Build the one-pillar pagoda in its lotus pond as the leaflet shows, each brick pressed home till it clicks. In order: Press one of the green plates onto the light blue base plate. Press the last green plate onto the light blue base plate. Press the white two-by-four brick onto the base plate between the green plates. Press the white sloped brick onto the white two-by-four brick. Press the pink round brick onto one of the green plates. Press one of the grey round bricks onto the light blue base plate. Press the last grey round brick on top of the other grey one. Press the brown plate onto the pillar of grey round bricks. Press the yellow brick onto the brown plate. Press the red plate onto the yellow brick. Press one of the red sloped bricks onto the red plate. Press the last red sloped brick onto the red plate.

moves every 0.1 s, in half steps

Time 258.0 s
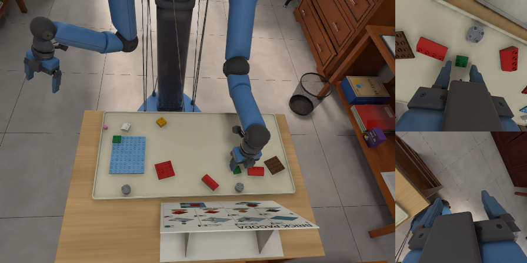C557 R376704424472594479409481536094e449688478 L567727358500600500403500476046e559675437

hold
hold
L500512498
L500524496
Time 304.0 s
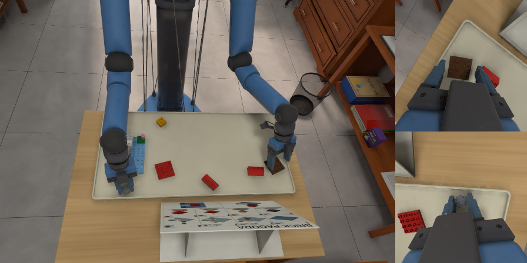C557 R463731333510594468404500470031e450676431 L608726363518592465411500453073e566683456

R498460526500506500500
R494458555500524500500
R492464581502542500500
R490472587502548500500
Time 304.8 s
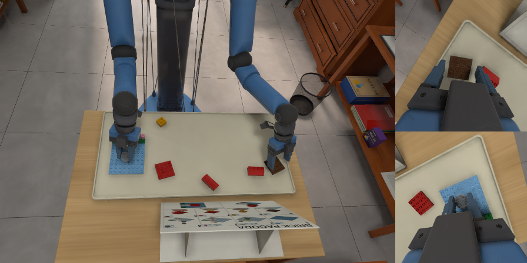C557 R460720360494594466402500518031e450685455 L608726363518592465411500453073e566683456

R498506532
R497514520
R499518508
R500512502
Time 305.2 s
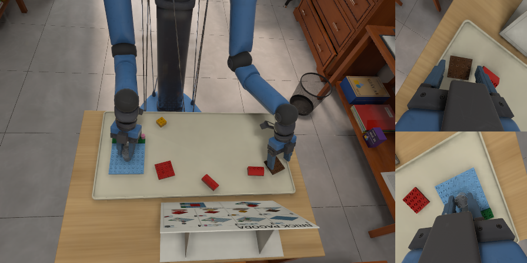C557 R460722364493594466402500520031e449687459 L608726363518592465411500453073e566683456

hold
hold
hold
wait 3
R500502500500502500500
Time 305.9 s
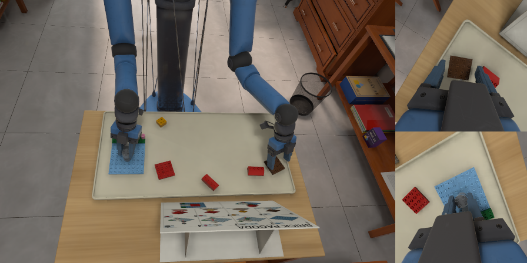C557 R460723364493594466402500520031e449687460 L608726363518592465411500453073e566683456

R498506500
R498506502
R500506502
R500508500
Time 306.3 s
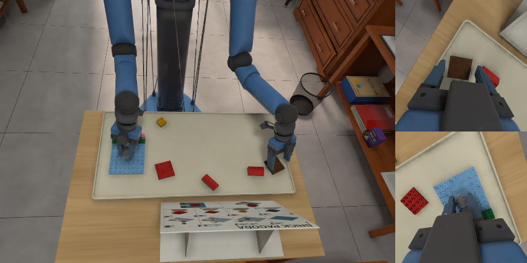C557 R460724364493594466402500521031e449687460 L608726363518592465411500453073e566683456

R500510500
R498514502502500500500
R498518502504500500500
L500500498
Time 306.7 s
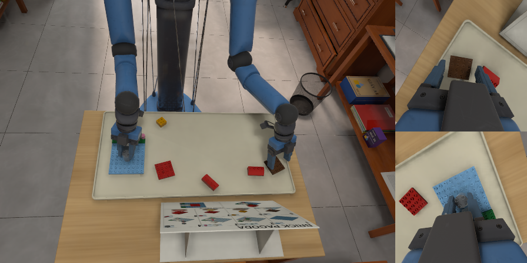C557 R460725364493594467402500521031e449687460 L608726363518592465411500453073e566683456

R498514502
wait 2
R498506502 L500516496
R500500500500500500500 L500532496
L500532498
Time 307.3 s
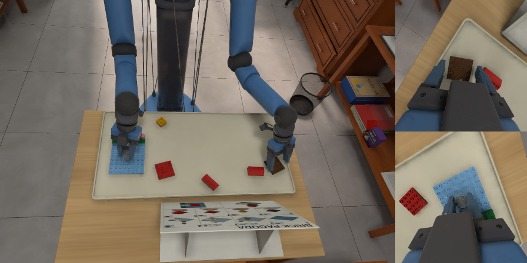C557 R460725364493594467402500521031e449687460 L608729363518592465411500453073e566683456

L500524500
L500512500
L500504500
L500500500
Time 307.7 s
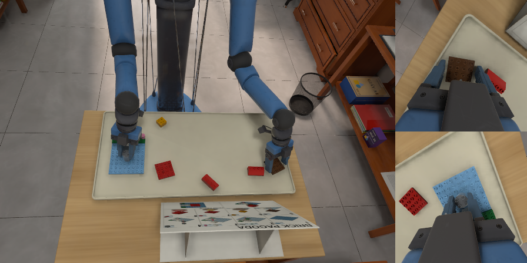C557 R460725364493594467402500521031e449687460 L608732362518592465411500453073e566683456

R500500500500500500511 L500500500500500500460
L500498500500500500460
L500500500500500500460
L500500500500500500460
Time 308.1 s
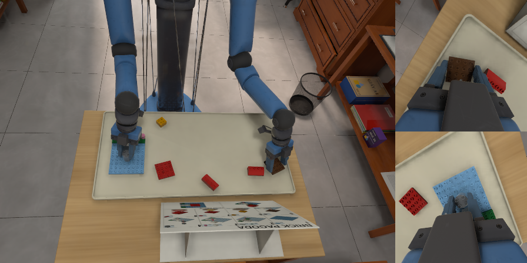C557 R460725364493594467402500521031e449687460 L608732362518592465411500453063e566683456

L500500500500500500490
L500500500500500500490
R500494500 L500496500500500500490
R496474502 L496474500
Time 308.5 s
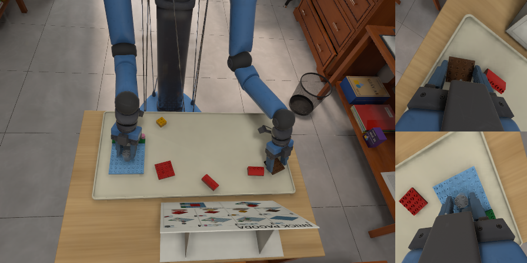C557 R460725364493594467402500521042e449687460 L608732362518592465412500453063e566683456

R490452507 L486450501
R467444522 L452446501502504502500
R443448540 L418454502502506502500
R427462551500502500500 L402468501502508502500
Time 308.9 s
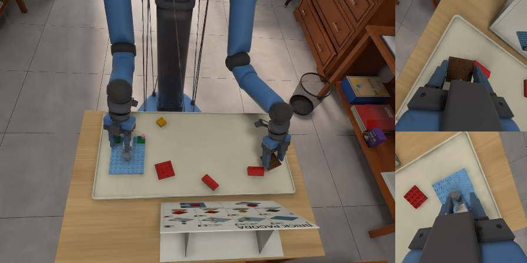C557 R453714368493594466402500521042e448687462 L598722362517592466410500456063e563683457

R420474554500502502500 L396484501502508504500
R418480554500502504500 L394492499502508506500
R420484556 L394492499502508504500
R420484556502502504500 L394492499502510504500
